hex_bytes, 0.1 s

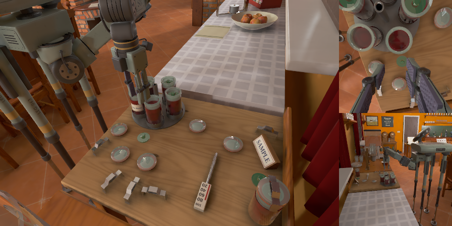R -124 341 492, 0 100 1, 79 0 -61, 40. Base. Camera 504, -5 66 75, 100 7 0

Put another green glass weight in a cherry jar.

78685D8CC800800800AA9800800800
